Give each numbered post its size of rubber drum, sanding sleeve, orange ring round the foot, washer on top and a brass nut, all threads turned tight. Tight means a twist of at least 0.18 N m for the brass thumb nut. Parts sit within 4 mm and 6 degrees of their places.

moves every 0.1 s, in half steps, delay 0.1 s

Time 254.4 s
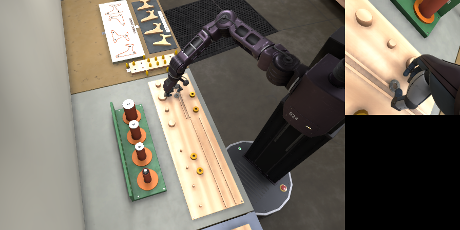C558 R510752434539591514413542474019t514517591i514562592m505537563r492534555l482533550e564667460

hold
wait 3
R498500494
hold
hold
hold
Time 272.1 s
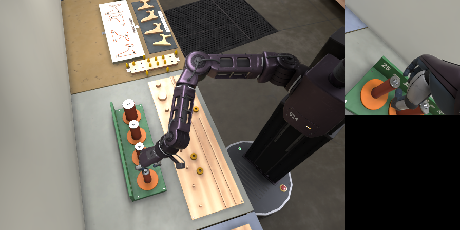C558 R487722325491600500405491470019t514517590i514561592m505537562r492534555l482533550e528660396

R592534517500486494500
R582536516501488496500
R559532510501492498500
R537524506501496498500
R519514501
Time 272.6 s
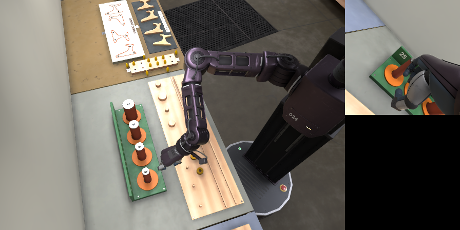C558 R505730328494600499408494462019t514517590i514561592m505537562r492534555l482533550e528663401

hold
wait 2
Rt500500501i500501501
Rt501496507i499507508
R502498499t501486513i499517513
Rt499477512i499522510
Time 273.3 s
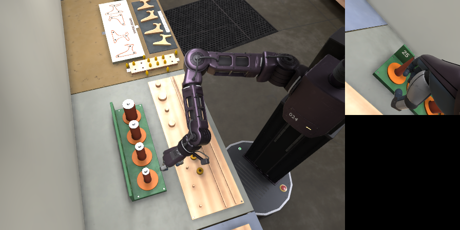C558 R506731328495600500408495462023t514515594i513565597m505537562r492534555l482533550e528663401

Rt499477506i500518504
Rt498486501i500511500
Rt499493499
hold
hold
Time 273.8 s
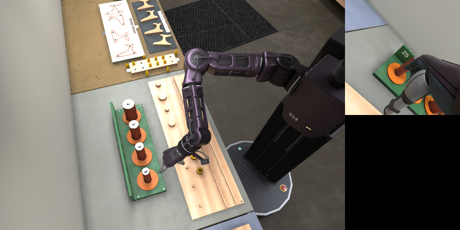C558 R506731328495600500408495462060t513490603i512588604m505537562r492534555l482533550e528663401

R504488501t500512501i500489501
R509482502500498500500t500511501i500488501
R526492503499496498500t500514500i500488500
R546512507499494498500t500511500i500490500
R566532512501492498500t500512500i500490500
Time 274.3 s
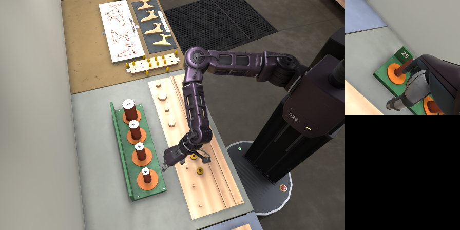C558 R509729328495600499409495460040t513503604i512574605m505537562r492534555l482533550e528663402

R579544514501488498500t500507500i500494500e500518500
R583550513501488496500t500504500i500497500
R585550513501488496500t500504500i500495500
R575548514501488496500t501511499i501488499m500500498r500500498l500500498
R562542511501490496500t500502500i500496500m500499500r499500500l501500500
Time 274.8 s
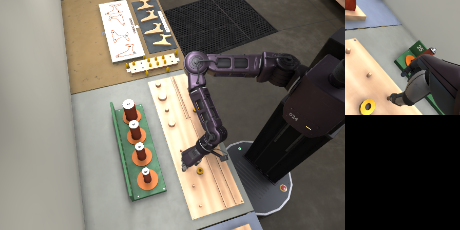C558 R528741332498600500413498451025t513513604i512564605m505537562r492534555l482533550e528670401

R544534508t500498500i500503500m500500501r500500501
R528524504499496498500m500500501r500500501l500500501
R513512500500498500500
Ri500502500
R502500499
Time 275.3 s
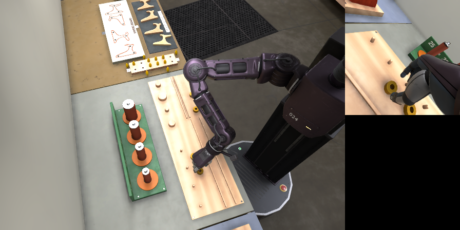C558 R536748333500600500415500447025t513513604i513565605m505537562r492534556l482533550e528674400

hold
hold
R502510499
R502520499
R502526499e500508494
R502526499t500505500i500495500
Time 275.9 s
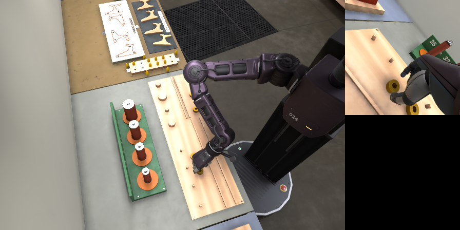C558 R536751333500600500415500448025t513513604i513565605m505537562r492534555l482533550e528676399

R502524499
R502520499t500505500i500495500
R502512499t500504500i500495500
Rt500504500i500495500
Rt500504500i500495500
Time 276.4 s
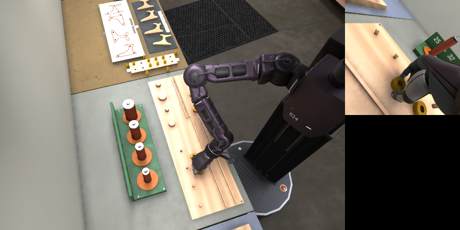C558 R536755333500600500415500448015t513520605i513559606m505537562r492534555l482533550e529678398

Rt500501500i500500499
Rt500504499i501494498
Rt501510498i502488497m500500497r500500498l501500498
Rt501515496i502484496
R500490500r500500497
R496474499t501515496m500500497l501500498
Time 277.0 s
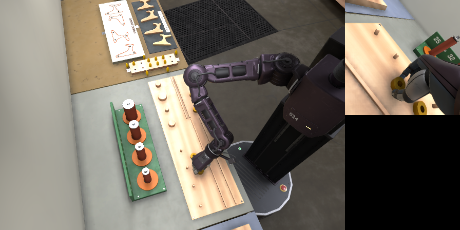C558 R536755333500600500415500447013t513521604i513556605m505537560r492534553l483533548e529678398

R477456494r500500498
R453444489m500500497r500500498l500500498
R431438485m500500497r500500498l500500498e496450522
R418434484e497444520
R416434483m500500498r500500498l500500498
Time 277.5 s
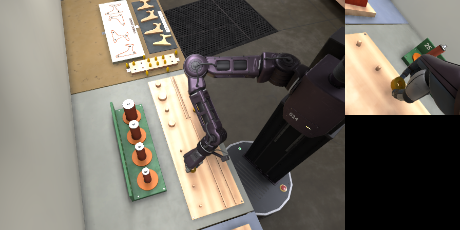C558 R523742331500600500415500447013t513521604i513557605m506537555r492533551l482533546e528668403

R415434481
R413434481m500501498r500501498l500501498
R414434483
R414438483
R413440481e501472481
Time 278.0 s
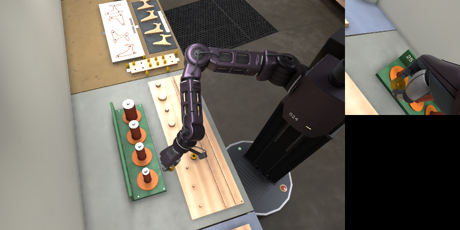C558 R500725327500600500415500448014t513521604i513557605m506538553r492534548l482534543e528659403

R415444481r499501499l500501500e501474475
R420452484499500502500e500482473
R438472487
R458494493
R480504497
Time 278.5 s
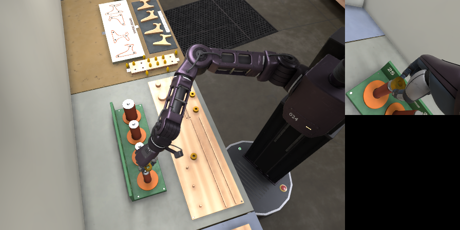C558 R482717323500600499415500447014t513521604i513557605m506538553r491535548l482535543e528656396

hold
R502500499
hold
hold
R504510499
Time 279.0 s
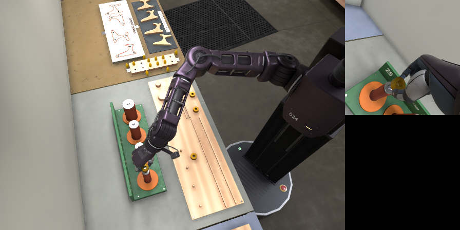C558 R481717323500600499415499447014t513521604i513557605m506538553r491535548l482535543e528656396

R504520499
R502520499501500502500
R502514499
R502508501
R502506501
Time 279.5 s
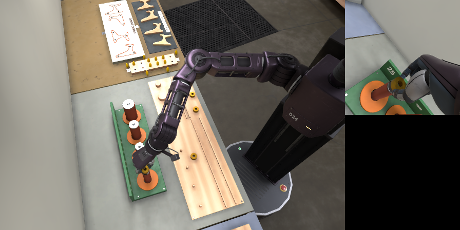C558 R481722323499600499415499447014t513521604i513557605m506538553r491535548l482535543e528658395

hold
hold
R504502501t501511497i501489497r500501499
R507502508500498500500t500504499i500496499r500501500
R519500536500496500500t500499500i500501500r500499500
R531498564500496500500t500496500i501502500r500499500
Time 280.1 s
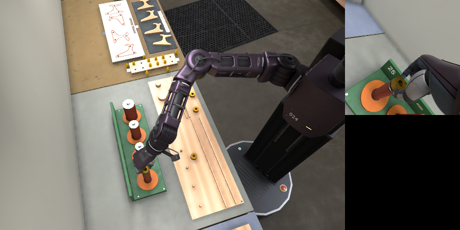C558 R481722324499600499416498446014t513522604i512560605m506538553r491536547l482535543e528658398

R537498556500494500500t499492501i501500500
R537498520500492500500m500499504r500500502l500500501
R525498472502492499500t500496500i500501500m500498506r500499505l500498505e498490480
R512500440502494499500i500501500m500499507
R497500434500494500500i500503500m500500505l500499502
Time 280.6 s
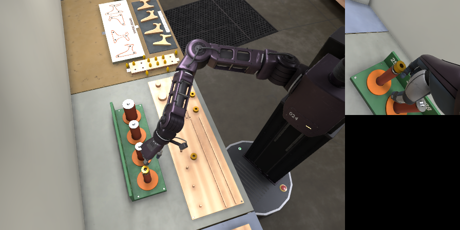C558 R488722329499600500418499442018t512515604i512556604m506536557r491534551l482533546e528657402

R484502446499492498500i500513502m500500502r500500502l501500501
R473502487500492500500i499516502m500500502r500500502l501500501
R472500527500494500500i499511500
R488498558500494500500i500501500r500500502l500500501
R501498566500494500500i500497500m500501501l500500502
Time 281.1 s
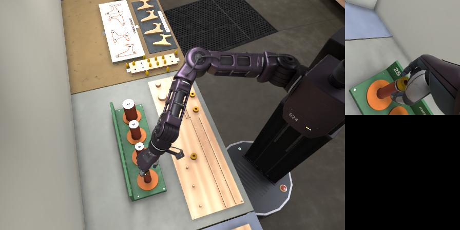C558 R483722325499600499422499437026t513515604i513570605m506536562r491534554l482533548e528658401

R516498549500494500500i500490500
R528498517500492500500i501488500
R528498473500492500500i500496500
R521500442500494500500i499500500e495492456
R506500434500494500500i500505500e494498443
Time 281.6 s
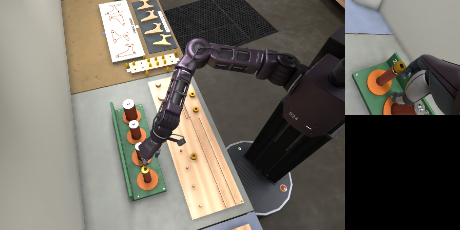C558 R487722330499600499426499433019t513515604i513556604m506537562r491534555l482533550e528658404

R490500443500492500500i500513501e495504447
R474504483500494500500i499516502e499504482
R470502527500494500500
R479498558500494500500i500500501
R494498566500494500500i500496500
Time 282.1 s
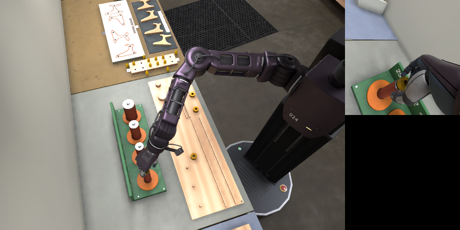C558 R483723325500600499430499429026t513515604i513570605m506537562r491534555l482533550e528659402

R512498549500494500500i500490500
R526498517500492500500i501489499
R530498475501492502500i500497499
R526500445500494500500
R514500435500494500500i500505501
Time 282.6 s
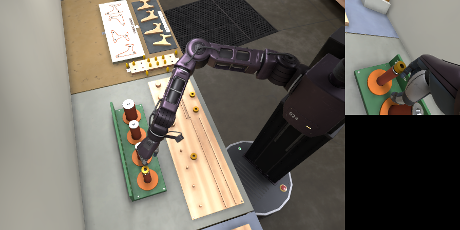C558 R486722331499600500434499425019t513515604i513556604m506537562r491534555l482533550e528659405

R496500443500492500500i500513502
R475502480500492500500i499516503
R467502522500494500500
R474500555498494501500i500501500e502504537
R487498564500494500500i500496500e506502548
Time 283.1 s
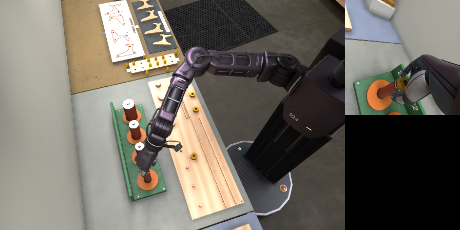C558 R483723325499600499439499421026t513515604i513571606m506537562r491534555l482533550e528660403

R506498548500494500500i500490499e506498542
R525498520500494500500i500488500
R533498478500494500500i500496500
R530500447502492499500i500499500
R521500438500492500500i501504500
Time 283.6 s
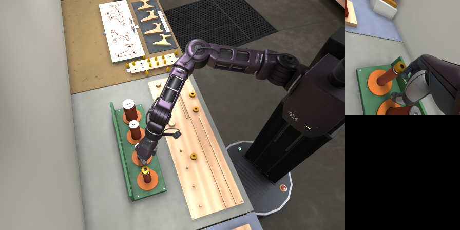C558 R485723331499600499443499418019t513515604i512556604m506537562r491534555l482533550e528660406

R502500443500492500500i500513502
R479502479500494500500i499516502
R466502518500494500500i499511501
R469500551500494500500i500501500
R479498564500494500500i500496500
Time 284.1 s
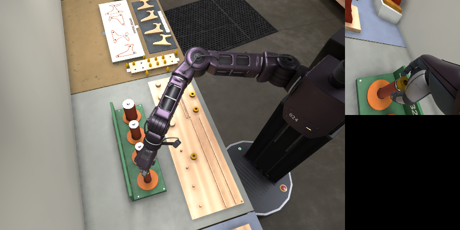C558 R482723326500600499449499414026t513515604i513571606m506537562r491534555l482533550e528662403

R504500557500494500500i499489500
R528498538500494500500i500487500
R528498517i500496499e505488524
R513500502500498500500i501500500e503494510
Ri500502500e501500502
